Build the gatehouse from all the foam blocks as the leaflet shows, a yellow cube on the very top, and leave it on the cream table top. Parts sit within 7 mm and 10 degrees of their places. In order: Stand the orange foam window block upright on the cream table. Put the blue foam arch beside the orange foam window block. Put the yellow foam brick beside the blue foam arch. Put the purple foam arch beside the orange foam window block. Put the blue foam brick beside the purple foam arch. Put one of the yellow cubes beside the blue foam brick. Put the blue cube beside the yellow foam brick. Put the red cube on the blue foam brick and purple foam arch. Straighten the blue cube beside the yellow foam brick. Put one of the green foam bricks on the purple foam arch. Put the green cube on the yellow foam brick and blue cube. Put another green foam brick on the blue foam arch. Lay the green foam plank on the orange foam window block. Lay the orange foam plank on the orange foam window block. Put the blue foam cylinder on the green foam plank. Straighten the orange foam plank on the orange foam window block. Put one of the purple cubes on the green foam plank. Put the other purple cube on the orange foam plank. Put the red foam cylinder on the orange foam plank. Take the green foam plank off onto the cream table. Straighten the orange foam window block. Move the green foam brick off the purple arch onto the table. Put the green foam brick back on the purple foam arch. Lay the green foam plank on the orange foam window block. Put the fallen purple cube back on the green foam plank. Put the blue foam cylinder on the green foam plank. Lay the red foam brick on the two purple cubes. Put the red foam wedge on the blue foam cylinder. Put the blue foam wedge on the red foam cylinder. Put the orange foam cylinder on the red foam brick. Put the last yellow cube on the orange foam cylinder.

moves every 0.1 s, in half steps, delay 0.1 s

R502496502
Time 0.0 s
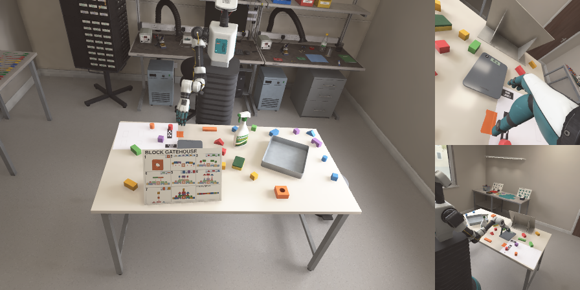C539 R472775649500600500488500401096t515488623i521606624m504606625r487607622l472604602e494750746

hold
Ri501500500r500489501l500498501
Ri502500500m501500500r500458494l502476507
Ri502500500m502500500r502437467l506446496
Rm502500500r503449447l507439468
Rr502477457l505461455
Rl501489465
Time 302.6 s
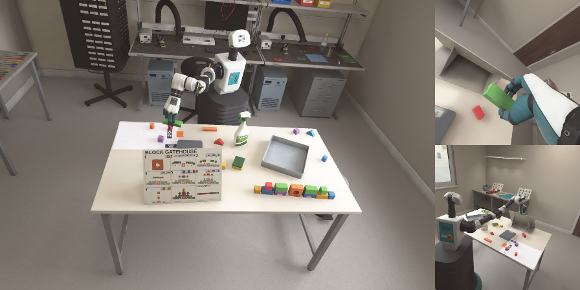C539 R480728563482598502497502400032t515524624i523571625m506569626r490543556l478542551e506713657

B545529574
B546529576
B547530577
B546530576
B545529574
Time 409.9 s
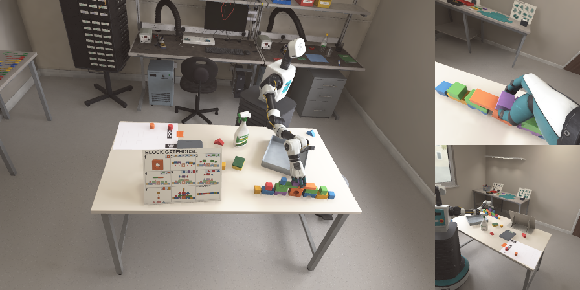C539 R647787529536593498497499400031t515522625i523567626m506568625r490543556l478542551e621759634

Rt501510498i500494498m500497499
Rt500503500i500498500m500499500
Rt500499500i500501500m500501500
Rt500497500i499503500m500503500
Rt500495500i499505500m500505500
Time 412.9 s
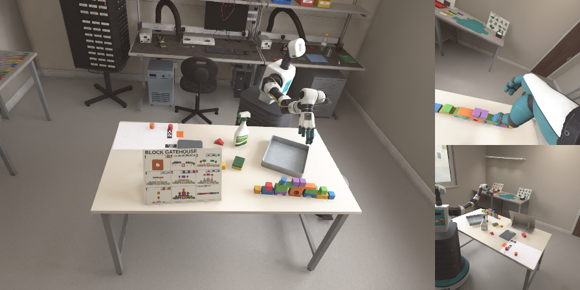C539 R638716541515598487479490403051t515514625i524580625m506580625r490540566l479539559e635722632

hold
hold
hold
hold
B496499494
B489497484
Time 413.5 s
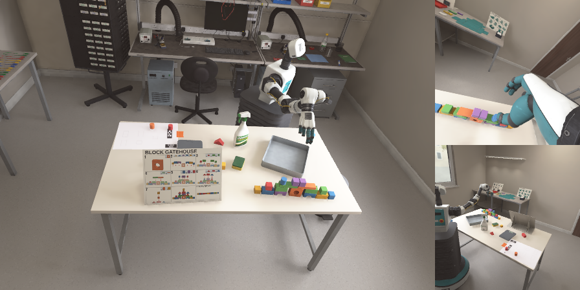C539 R637716540514598487478490403051t515514625i524580625m506580625r490540566l479539559e634723632

B481496471
B474495460
B466493448
B460492440
B455491431
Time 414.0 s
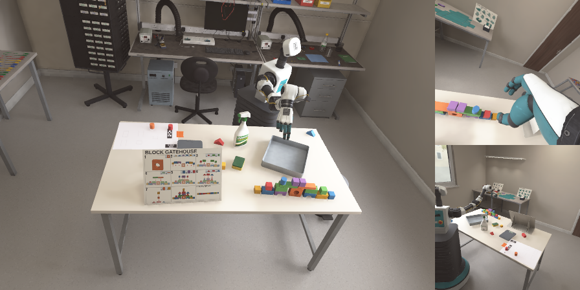C539 R597716549513598485466490407051t515514625i524580625m506580625r490540566l479539559e602723642

B452491426
B449491422
B446491419
B446491418
B448491420
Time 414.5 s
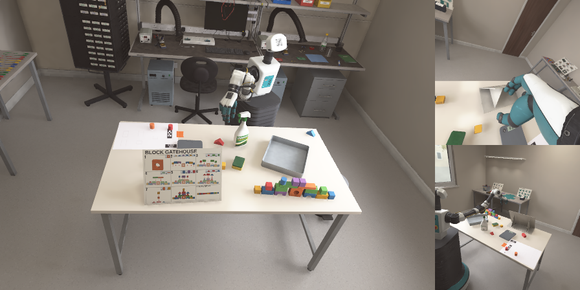C539 R514716589508598482439490421051t515514625i524580625m506580625r490540566l479539559e551723672

B450491423
B453492428
B458493436
B464493445
B470494454
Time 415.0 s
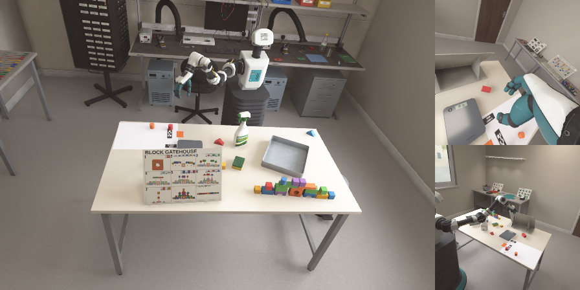C539 R462716634503598480423490437051t515514625i524580625m506580625r490540566l479539559e515723709

B478495465
B486497478
B494498490
hold
hold
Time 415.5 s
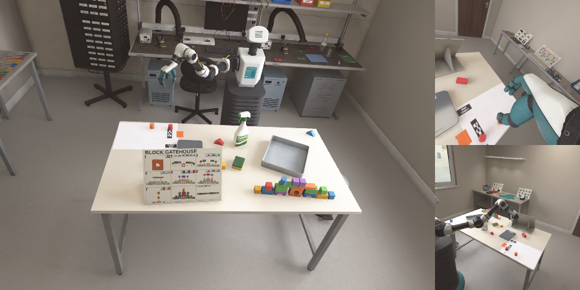C539 R444716655501598480417490445051t515514625i524580625m506580625r490540566l479539559e506723722

hold
hold
hold
hold
hold
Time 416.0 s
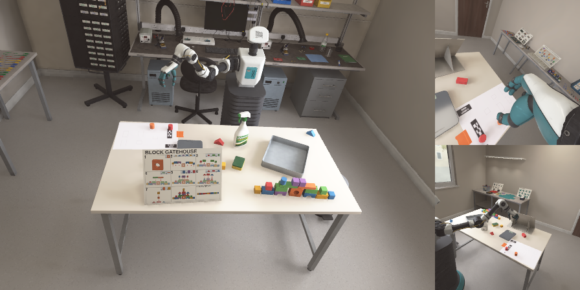C539 R444716654501598480417490445051t515514625i524580625m506580625r490540566l479539559e506723722

hold
hold
hold
R503524508500502502500
R502554512501504504500
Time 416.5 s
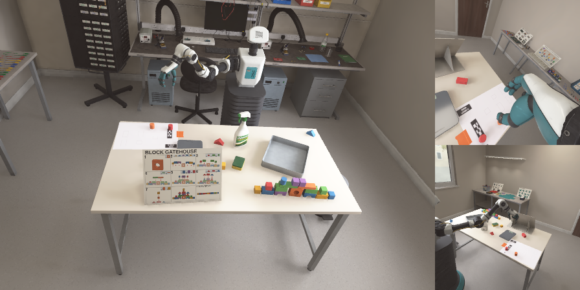C539 R445717654501598480417489445051t515514625i524580625m506580625r490540566l479539559e505724722

R502590516503506506500
R501604520503508508500
R503614523503510508500
R503616523503510508500
R503616523505508509500
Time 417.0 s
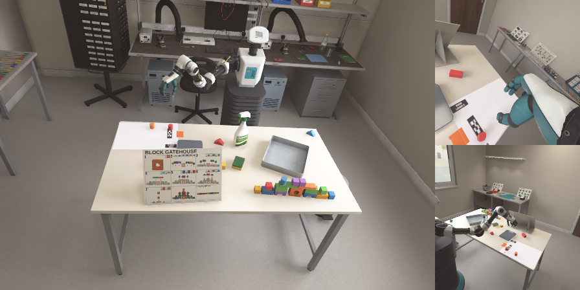C539 R444739658494598482415485450051t515514625i524580625m506580625r490540566l479539559e498753730

R503618521505508509500
R503616521503508508500
R503618521503510508500
R503616521503510508500
R503616521505510507500
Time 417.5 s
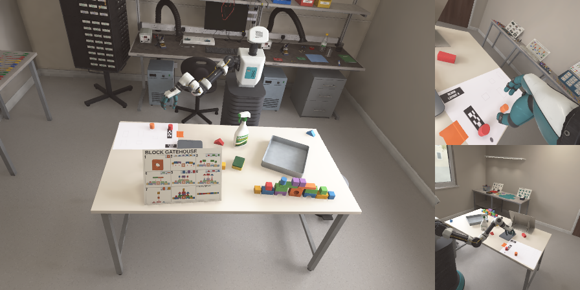C539 R444768663485598486413480455051t515514625i524580625m506580625r490540566l479539559e494773745

R503612521503508506500
R501604518503508506500
R502584516503506506500
R502562512503506506500
R503532508
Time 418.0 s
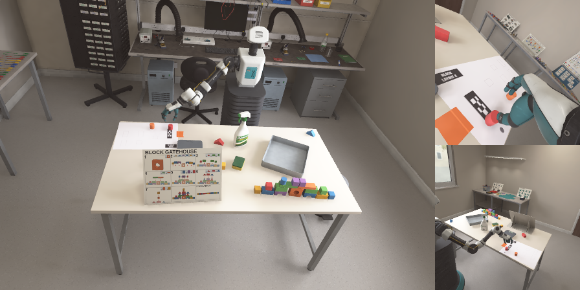C539 R444794667478597490411476461051t515514625i524580625m506580625r490540566l479539559e496783754

R503512505
hold
hold
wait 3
R500494498
hold
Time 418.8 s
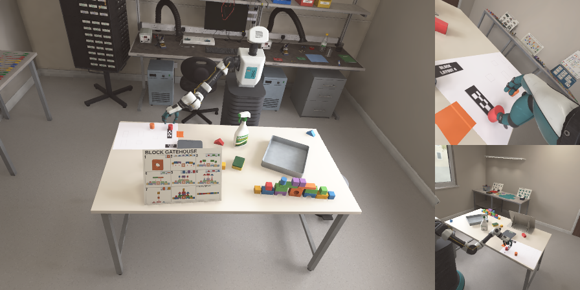C539 R444796667478597491411476461051t515514625i524580625m506580625r490540566l479539559e496784755

hold
hold
R502518512
R505538521498498500500
R505552521
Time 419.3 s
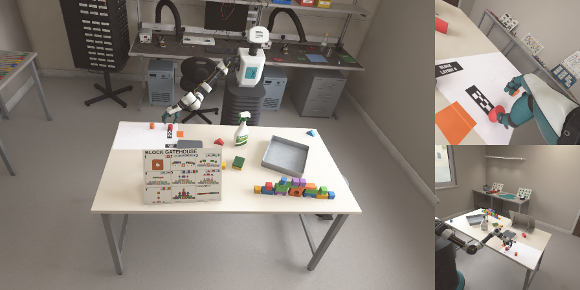C539 R444801669478597490411476461051t515514625i524580625m506580625r490540566l479539559e496785757

R504548513
R503540506
R504528503
R502512502
hold
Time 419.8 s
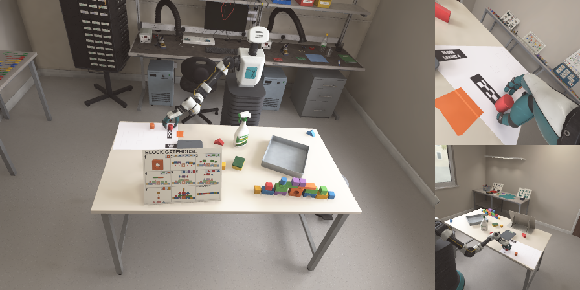C539 R445808670478597490411475461051t515514624i524580625m506580625r490540566l479539559e496788761

hold
Rt500505500i500495500m500495500
hold
Ri500495500m500495500
Rt500504500i500495500m500495500
Rt500504500i500495500m500495500
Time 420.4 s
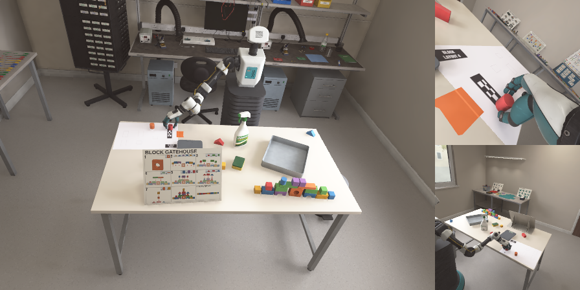C539 R445809670478597490411476461040t515519624i524574625m506573625r490540566l479539559e496788761

Rt500504500i500495500m500495500
Rt500504500i500495500m500495500
Rt500504500i500495500m500495500
Rt500499500i500499500m500495500
Rt500502500i500498500m500499500
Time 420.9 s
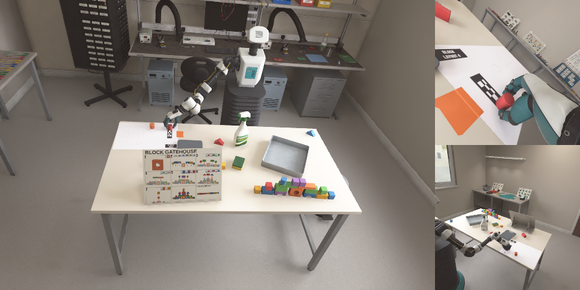C539 R444809670478597490411476461031t515522625i524568626m506567626r490540566l479539559e496788761

Rt500507499i499496499m500497499r500500499l500500499
Rt501512498i499494499m500495498r500500497l500500497
R502498502t501514497i499493498m500494497
R502484502m500494498r500500497l501500497
R502466502r500500497l501501498
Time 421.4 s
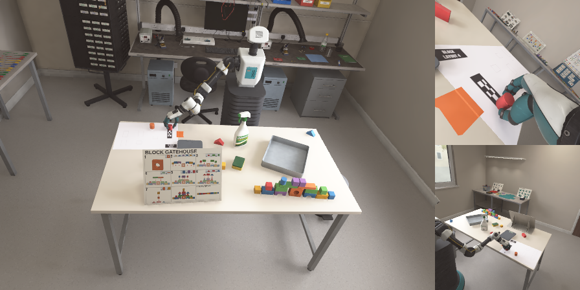C539 R445809670478597490411476461028t515523624i524567625m506566625r490540563l479539556e496788761

R500438498500498500500l501501498
R503420492500496500500r500500497l500500498
R506404475500492500500
R510396459500488500500r500501497l500500498
R511392447500484500500
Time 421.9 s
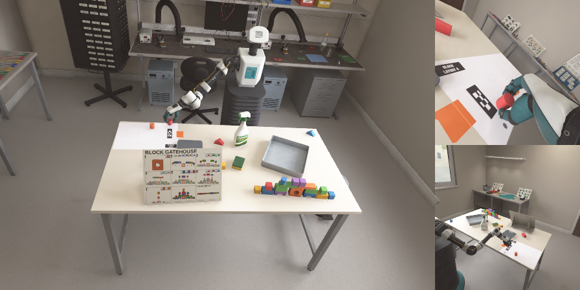C539 R445788664479597489414476456028t515523624i524567625m507566625r490540559l479540553e495782753

R512394445500484500500
R512394443500484502500r500501498l500501498
R512392443498484502500
R512394443498484502500
R512392443498484500500r500502499l500501500
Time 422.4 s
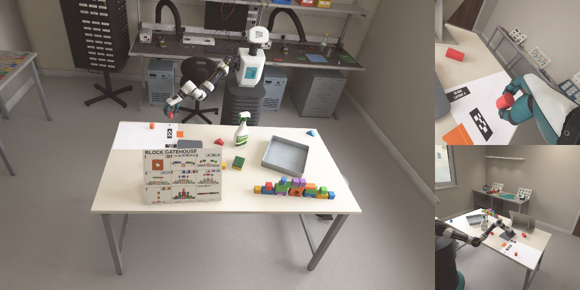C539 R447766651480597486420476446028t515523624i524567625m507566625r490541556l478541551e503769734

R512394445500486500500
R512394445500486502500
R512394443500484502500
R511396447498484502500
R510408455498488500500
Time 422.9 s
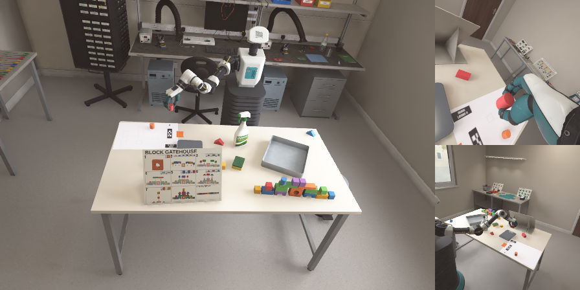C539 R450740635483597484428476435028t515523624i524567625m507566625r490543556l478542551e512742719

R509426465498490502500
R507456479
hold
R502496502500500500500
hold
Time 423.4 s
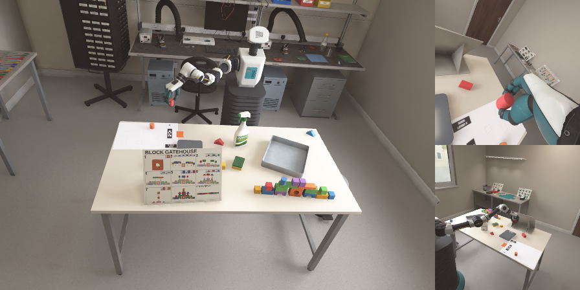C539 R450733631483597483430476432028t515523624i524567625m507566625r490543556l478542551e515727717

hold
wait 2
R503496505
R505496507
hold
hold
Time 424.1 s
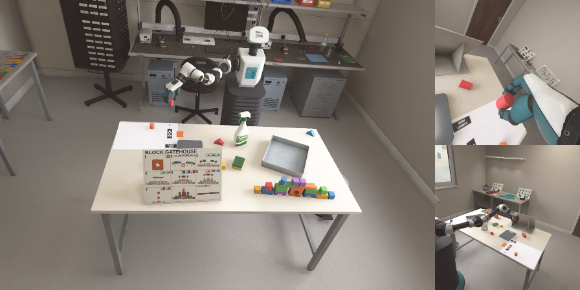C539 R451733632483597483430476432028t515523624i524567625m507566625r490543556l478542551e515727717

hold
hold
B503501505
B509502513
B515504523
R507500497 B521506533
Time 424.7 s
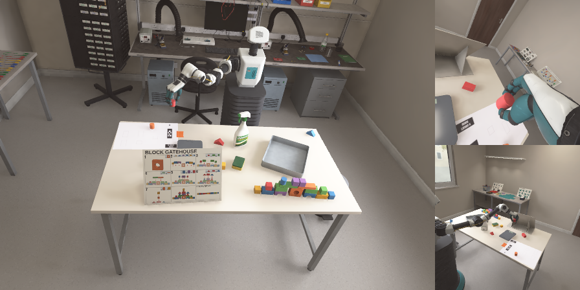C539 R457733624484597482433476430028t515523624i524567625m507566625r490543556l478542551e519727711

B527509543
B532510550
B536512557
B540513563
B543514568
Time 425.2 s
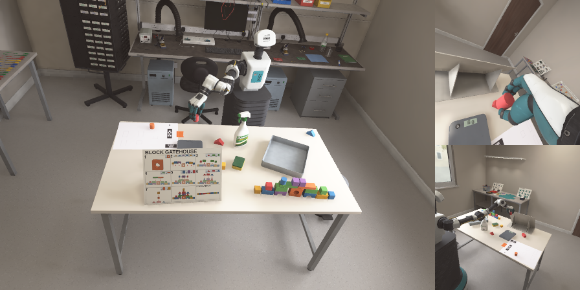C539 R508733581488597479449476417028t515523624i524567625m507566625r490543556l478542551e546727683

B545515571
B546516573
B548516575
B546516574
B545515572
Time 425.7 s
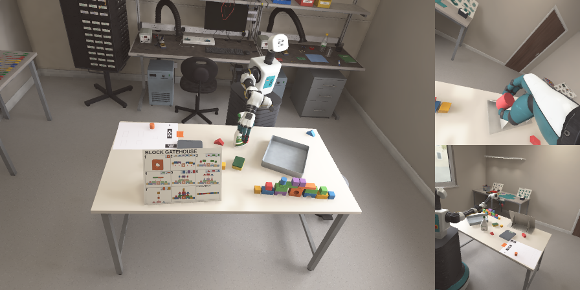C539 R575733547493597477470476408028t515523624i524567625m507566625r490543556l478542551e592727652

B543514568
B540513563
B536512557
B532510551
B527509543
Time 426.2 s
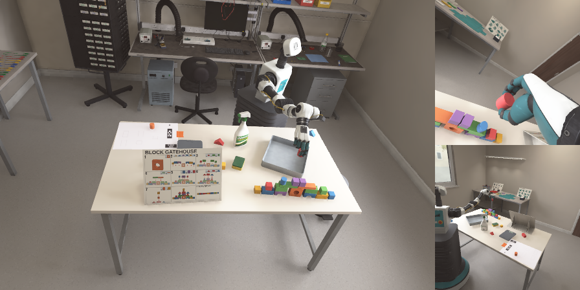C539 R642733530498597476491476403028t515523624i524567625m507566625r490543556l478542551e635728637

B521507533
B515504524
B509502514
hold
hold
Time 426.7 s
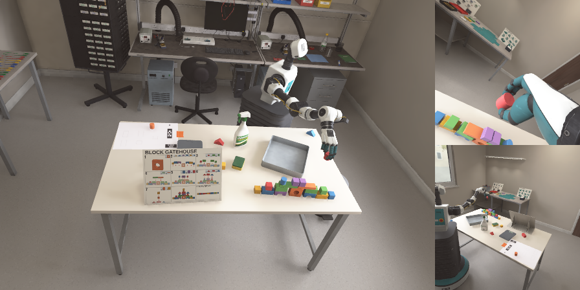C539 R666733528500597476499476403028t515523624i524567625m507566625r490543556l478542551e650728634

hold
hold
hold
hold
hold
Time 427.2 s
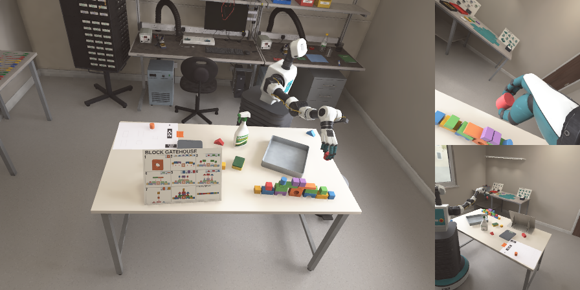C539 R666733528500597476499476403028t515523624i524567625m507566625r490543556l478542551e650727634

hold
R498524507
R498556507
R498592507
R496606505
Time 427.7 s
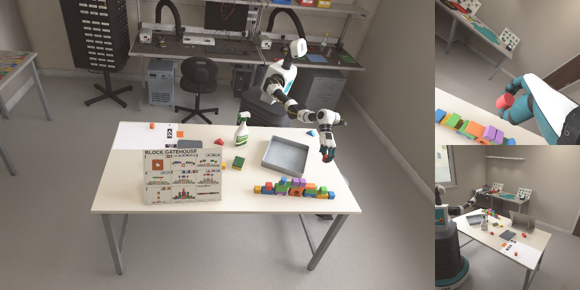C539 R665742529500597476499476403028t515523624i524567625m507566625r490543556l478542551e649738634

R496616508
R496618508499502498500
R496612508
R496604508
R498586507
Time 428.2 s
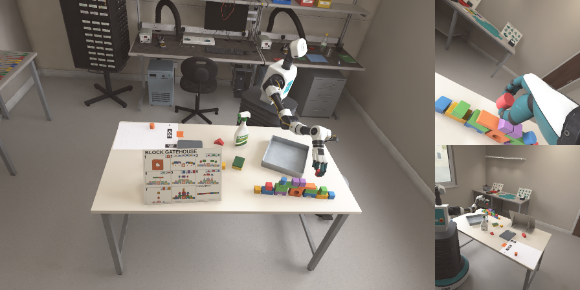C539 R664773530500597475498475403028t515523624i524567625m507566625r490543556l478542551e642760636

R498564507
R499532506
hold
hold
R500496503
hold
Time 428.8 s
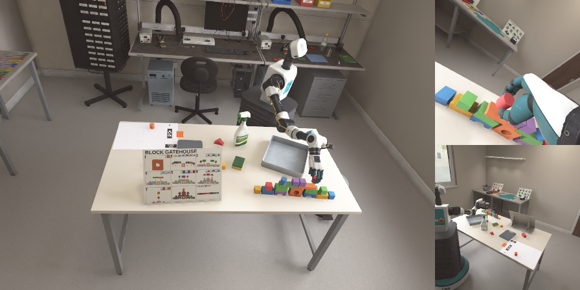C539 R664779530500597475498475403028t515523624i524567625m507566625r490543556l478542551e640765638

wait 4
R501494504
R501494502
hold
hold
hold
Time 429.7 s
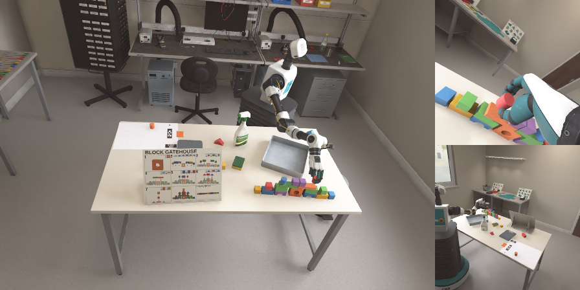C539 R664779529500597475498475403028t515523624i524567625m507566625r490543556l478542551e641764638

R498510504
R495524504
R495530504
R497522502
R498516504
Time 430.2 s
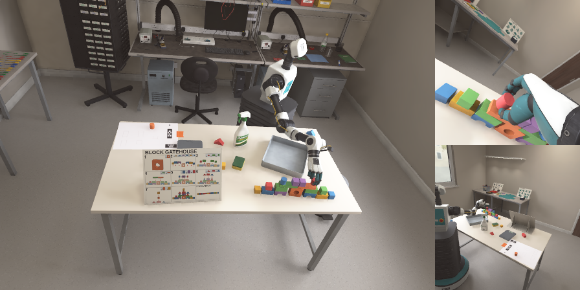C539 R664784529500597475498475403028t515523624i524567625m507566625r490543556l478542551e640767639

R499512506
hold
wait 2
Rt501510498i499495499m500496499
Rt500503500i500498500m500499500
R500496503t500499500i500501500m500501500
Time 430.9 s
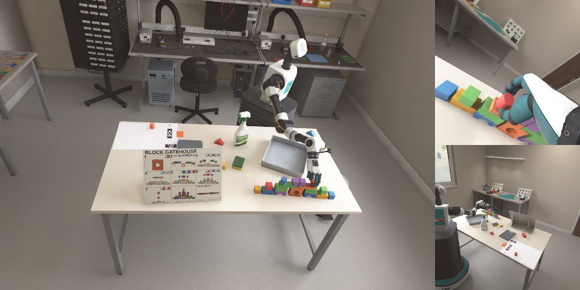C539 R664786530500597475498475403029t515523625i524567626m507566625r490543556l478542551e639768639

Rt500497500i500503500m500503500
Rt500495500i500505500m500505500
Rt500490500i500512500m500513500r500498504l501498502
Rt500494500i500510500m500510500r500499504l500499503
Ri500506500r500498507l501498505
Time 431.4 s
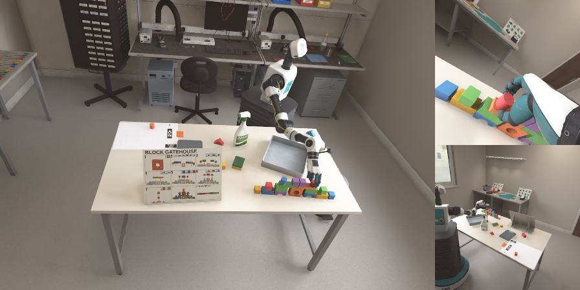C539 R664787530500597475498475403046t515515625i524576626m507576626r490542558l478541552e639768639

Rl500499503
Rr499500503
R500492503r500500502l500500502
R500478503r500500502
R498462504
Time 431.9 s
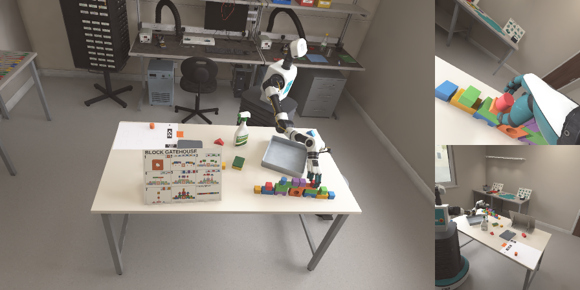C539 R664786529500597475498475403051t515514625i524579626m507579626r490541564l478540557e639767639

R496438508501500502500r500500502l500500502
R488426514504500505500r500500501
R468424534506502508500
R445440554507502512500l501500501
R426476571509502516500
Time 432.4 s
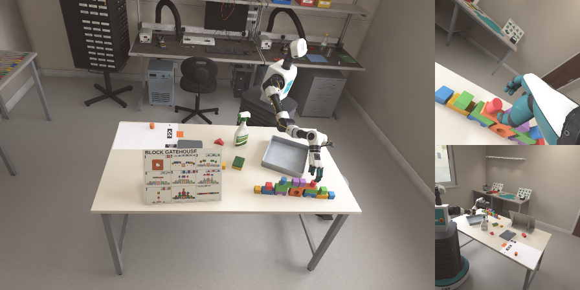C539 R660772533497597478498478403050t515514625i524579626m507579626r490540566l478540559e637765637

R420510577511502514500
R419538578512502513500
R422550576512502513500
R430568567511500514500
R444582555511502514500
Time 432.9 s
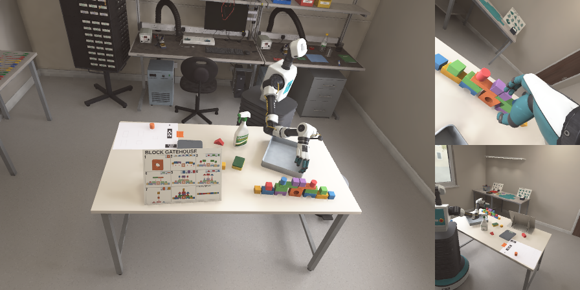C539 R642778551485598485498485401050t515514625i524579626m507579626r490540566l479539560e612777642

R462596539511502514500
R478596524510502513500
R491584512508500511500
R496562505506500508500
R501532504
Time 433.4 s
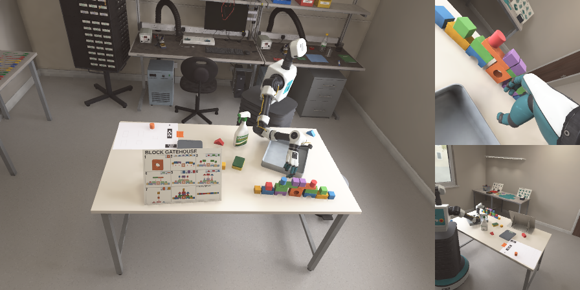C539 R634799557475597493499492400050t515514625i524579626m507579626r490540566l479539560e605784648

R500510503
hold
hold
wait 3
Rt505502500i500504500m500501500
Rt530518498i501519498m500512501r500499505l500499501
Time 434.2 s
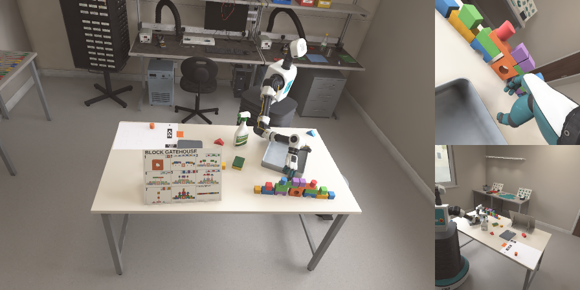C539 R634802557474596493499493400050t515514625i524579626m507579626r490540566l479539560e606784649

Rt550540486i502543489m499535500r498509534l499500516
Rt548560468i502551478m498556489r494551553l492520539
Rt519567456i501539477m498557477r493595531l483563537
Rt489556460i501521483m498538477r495589501l480577511
Rt485530478i501509491m499517486l485559488
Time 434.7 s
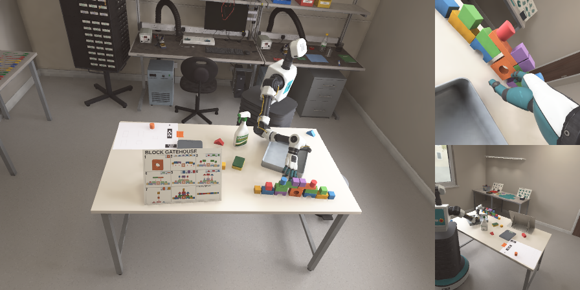C539 R634802557474596494499493400036t569592582i526638602m505648608r483625614l463594603e606784649

Rt490510493i501502498m500504496
Rt498495507i501495506m500475517r500493505l498505496
Rt494488515i502481516m500419518r503446517l502483511
Rt485482517i502476518m501393479r506406490l513438510
Rt478482512m501420442r506407454l520421477
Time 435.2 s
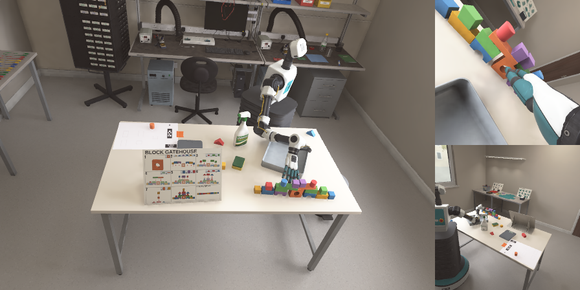C539 R635801557474596492499491400003t555594586i528629611m504596626r484611618l459608597e605784649

Rt481488506i501491505r504453439l516441455
Rt489496501i500492504m500497474l509481457
Rt497497501m500501493
Rl501502494
Rt500497501r500500499
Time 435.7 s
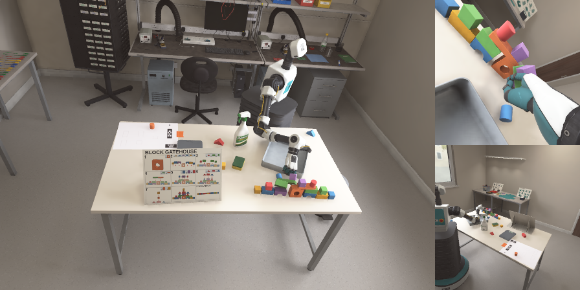C539 R634802557474596493499493400000t533580594i529611621m505540565r490538559l478537556e605784649

hold
hold
hold
hold
hold
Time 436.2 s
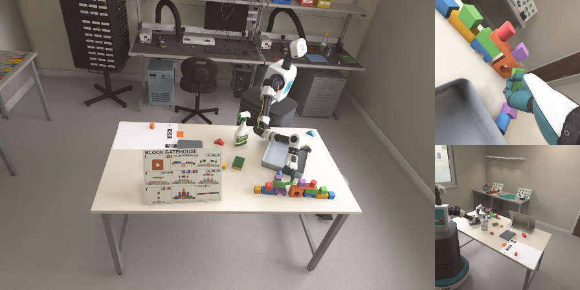C539 R634802557474596493499493400000t533578595i529610621m505540564r490538559l478538555e606784649

hold
R505496504
R509496506
R516496508
R519494508
